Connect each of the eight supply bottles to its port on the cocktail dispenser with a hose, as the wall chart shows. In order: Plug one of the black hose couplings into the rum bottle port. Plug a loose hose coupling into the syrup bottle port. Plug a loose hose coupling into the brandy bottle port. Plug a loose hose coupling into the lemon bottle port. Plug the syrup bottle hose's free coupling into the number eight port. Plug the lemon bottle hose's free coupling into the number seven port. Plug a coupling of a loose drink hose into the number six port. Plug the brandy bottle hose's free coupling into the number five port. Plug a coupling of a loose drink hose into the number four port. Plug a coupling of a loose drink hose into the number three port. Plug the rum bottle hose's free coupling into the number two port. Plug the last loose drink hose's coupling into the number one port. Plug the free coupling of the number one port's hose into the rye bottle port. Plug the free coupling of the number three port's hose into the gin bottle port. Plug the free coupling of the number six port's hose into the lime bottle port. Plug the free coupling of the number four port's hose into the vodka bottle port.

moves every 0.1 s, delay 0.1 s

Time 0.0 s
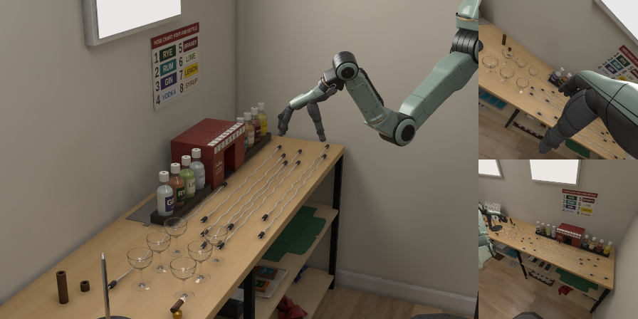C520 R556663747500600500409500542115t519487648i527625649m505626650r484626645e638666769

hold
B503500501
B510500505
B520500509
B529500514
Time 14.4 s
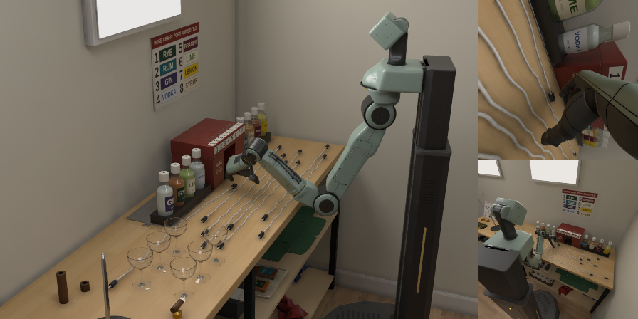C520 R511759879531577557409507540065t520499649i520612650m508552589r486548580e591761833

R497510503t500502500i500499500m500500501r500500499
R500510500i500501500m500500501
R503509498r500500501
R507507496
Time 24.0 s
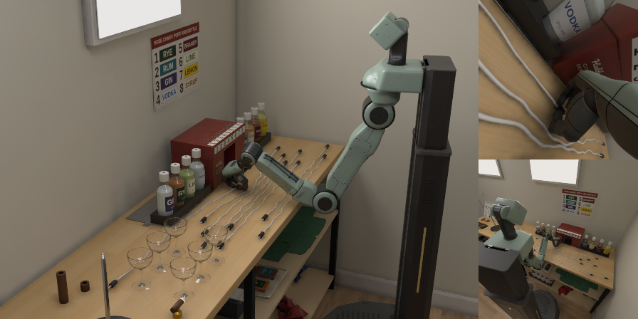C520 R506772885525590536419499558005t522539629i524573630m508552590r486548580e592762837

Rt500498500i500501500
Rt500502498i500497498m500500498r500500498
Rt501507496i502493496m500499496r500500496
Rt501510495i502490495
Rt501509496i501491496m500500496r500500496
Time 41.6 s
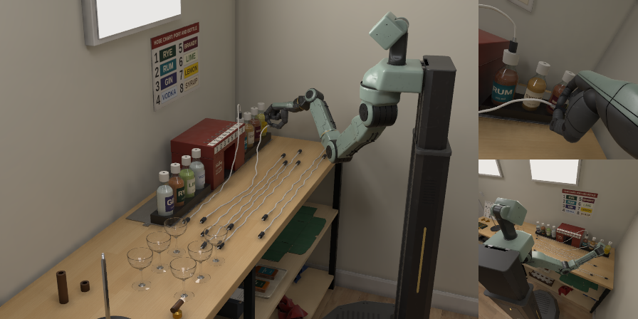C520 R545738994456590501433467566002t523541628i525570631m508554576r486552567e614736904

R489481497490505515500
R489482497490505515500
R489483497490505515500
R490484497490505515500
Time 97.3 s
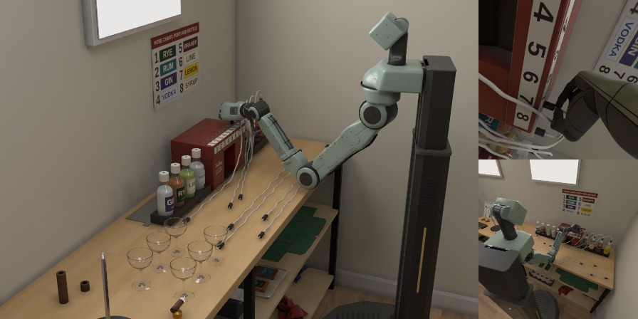C520 R499713953504535594400496506000t522543629i526564631m508554578r486550569e580748865

Ri498511500r500499507
Rt500495501r500499506
Rm499500503r500498504
Rt500499500r500499502
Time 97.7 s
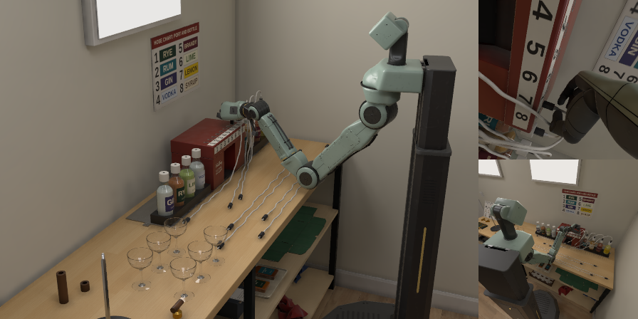C520 R499713953504534594400496506007t522538629i524575630m508553587r487549579e580748865

hold
hold
R501493490498499500500
R501486481495499501500
R503485477490499502500
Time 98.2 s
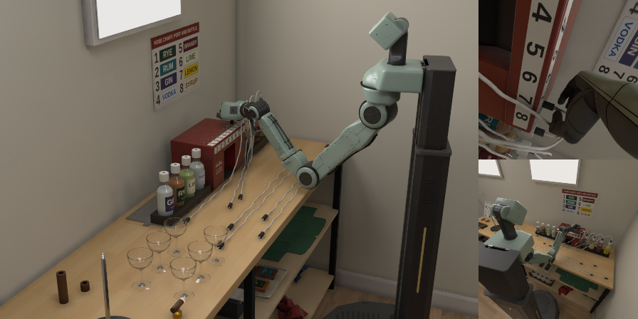C520 R499712952503535593400496505008t522537628i524576630m508553589r487548580e580748865

R507489477486498503500
R510494477484497504500
R513500476483497505500
R515503474482497505500
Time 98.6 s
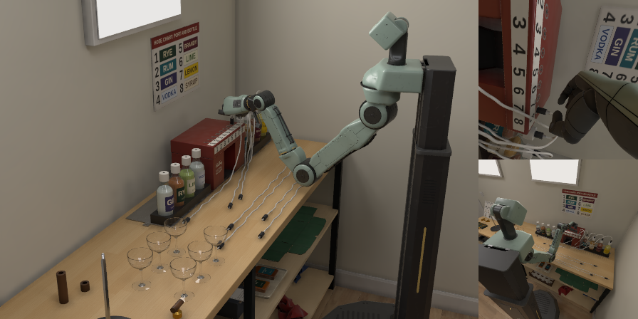C520 R501708941498552586400492503008t522537628i524576630m508553589r487548580e577745866

R516506472482497504500
R516509471482497504500
R516511472482498504500
R515513472482498504500
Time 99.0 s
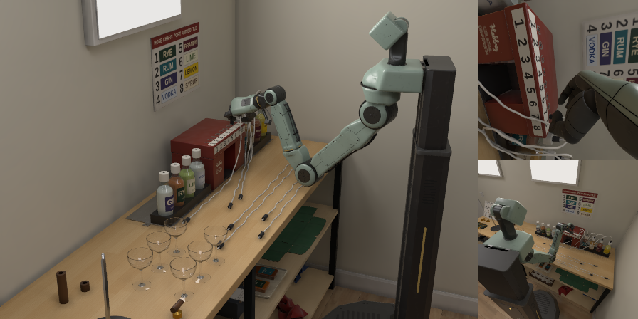C520 R508711928489571570401485501008t522537628i524576630m508553589r487548580e579746867

R513515471482498503500
R511518471482498502500
R509521472481497502500
R506524471481497502500
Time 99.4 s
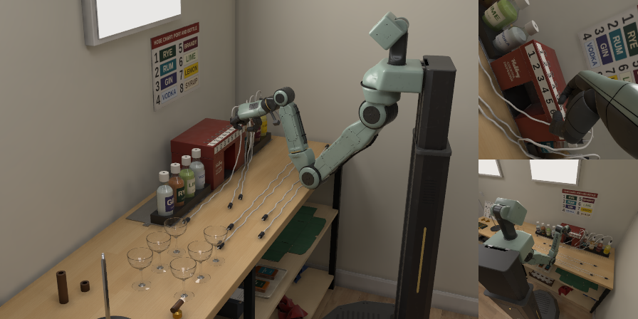C520 R513718914483586549402480502008t522537628i524576630m508553589r487548580e584749867

R504527471481498501500
R502529470482499500500
R499530469482499499500
R497531468482498498500
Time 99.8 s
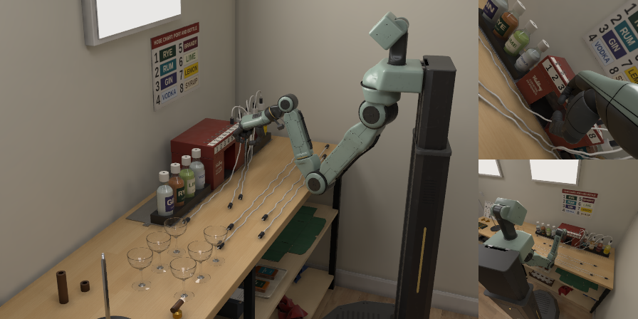C520 R515730900480595524402478505008t522537628i524576630m508553589r487548580e591755863

R495532468482498498500
R494531467482499497500
R494530467482500496500
R494528468482500496500
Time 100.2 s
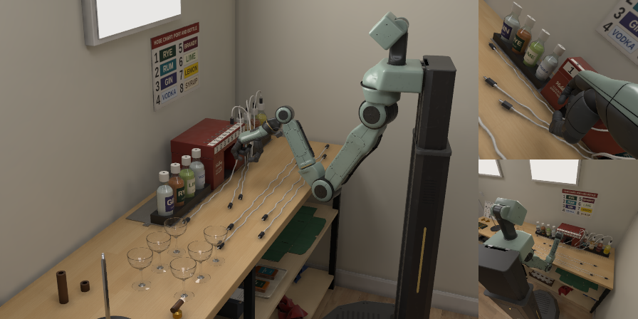C520 R512746882484599494402485508008t522537628i524576630m508553589r487548580e597760856

R494526470483499496500
R495524474483499495500
R496523479484500495500
R497520487486500496500
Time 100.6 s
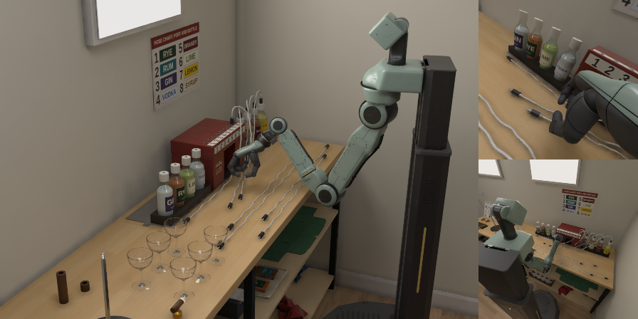C520 R510756870491595471401493510008t522537628i524576630m508553589r487548580e599762853

R499515495489500497500
R500508499494500498500
hold
hold
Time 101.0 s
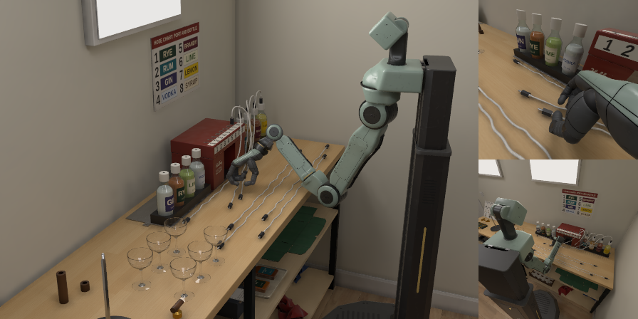C520 R510762866495590456401500511008t522537628i524576630m508553589r487548580e601763853

hold
R500510500500501500500
R499520500500503500500
R500522499500503500500
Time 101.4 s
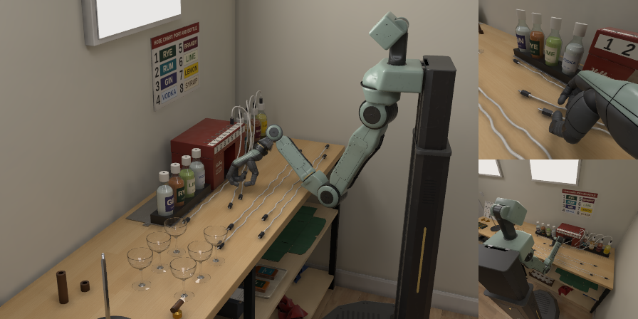C520 R510764866495590456401500511008t522537628i524576630m508553589r487548580e601763852

R501518499501502500500
R501514500
R500510500500501501500
hold
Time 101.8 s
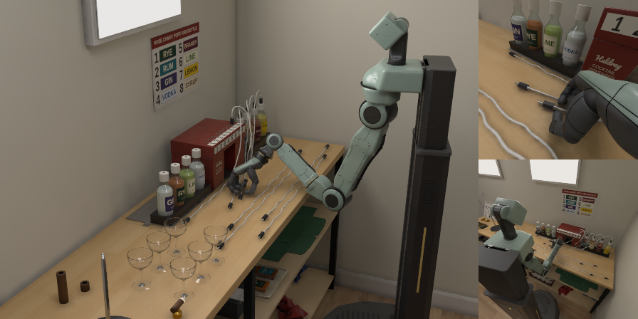C520 R510772866494590457401500514008t522537628i524576630m508553589r487548580e606765849

hold
R500502500t500501500i500499500
Rt500505500i500496500
hold
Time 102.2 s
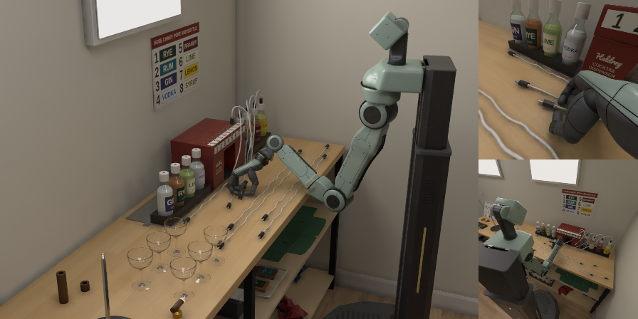C520 R510773866493590457401499515008t522537628i524575630m508553589r487548580e606765849

Ri501496500
Ri501495500
R501501500500500499500t500501500
Rt500502500i500495500
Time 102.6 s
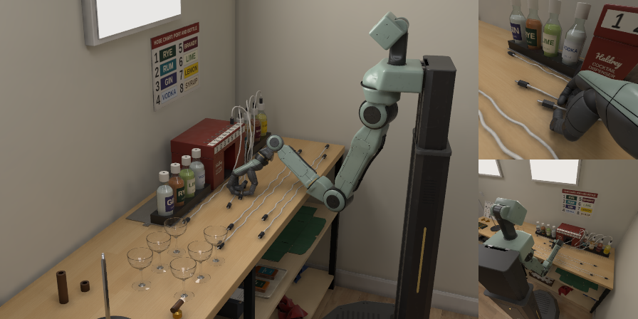C520 R510773866493590457401499515001t522542628i524572630m507553589r487548580e606765849

Rt500503500i500495500
Rt500503500i500495500
Rt500503500i501495500
Rt500504500i501495499
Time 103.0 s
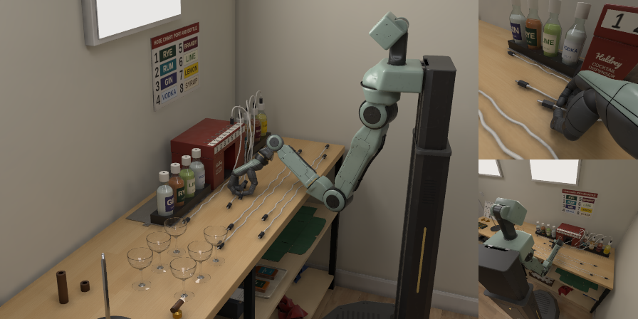C520 R510773866493590457401500515000t522545628i524568631m507553589r487548580e606765849

Ri500500499
Rt500501499i500497498
Rt500503498i501494497m500500498r500500498
Rm501500496r500500497
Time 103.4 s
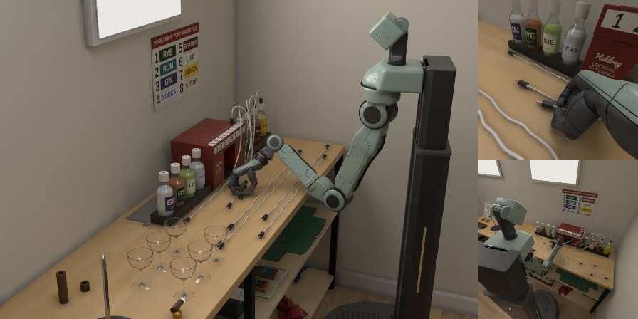C520 R510773866493590457401500515000t522546629i525567631m507553590r487548580e606765849

Rr500500496
Rm500500496r500500497
Rt500504498m500500496r500500497
Ri501494497m500500496r500501497
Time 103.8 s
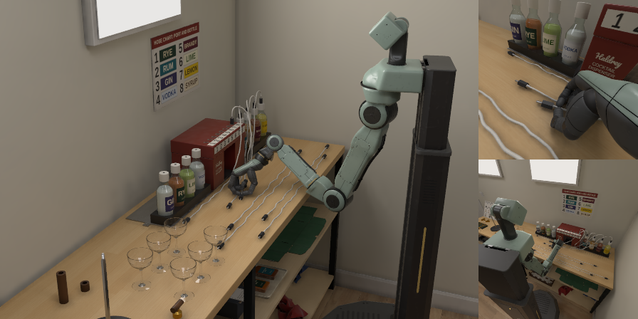C520 R510773866493590457401500515000t523546629i525566631m508553585r487548575e606765849

R500499500501500500500t500505497m500500496r500501497
R501488502505500501500t500506497i501493497m500500497r500501497
R501475506510500502500m500500497r500501497
R501464514514500504500t500505498i501494497m500501497r500501497
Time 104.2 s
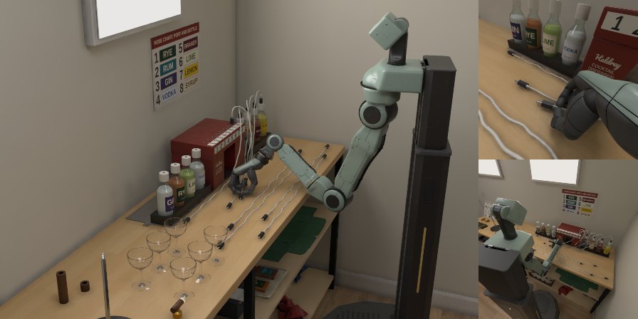C520 R510771866492591460401499515000t523546628i525566631m508553580r487549572e606765849

R502459523517499504500t500506497i501493496m500501497r500501497
R503459530517499504500t500507497r500501498
R503461533517499504500t501507496i502492496r500501498
R503463534517500503500m500500499
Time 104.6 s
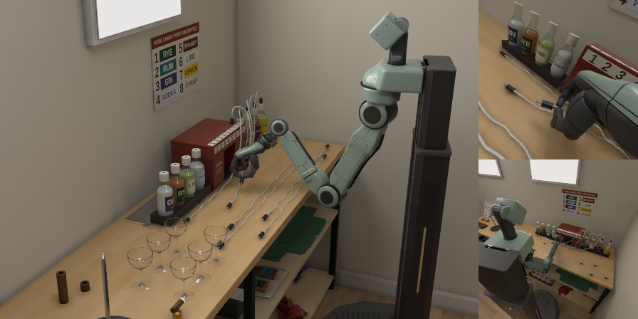C520 R511752879486598485402488513000t523546629i525565631m508554577r486551568e598761855

R503463534518500503500
R503464534518500502500
R503464534518500502500t500506497i500493496
R502464532519501501500t500507497
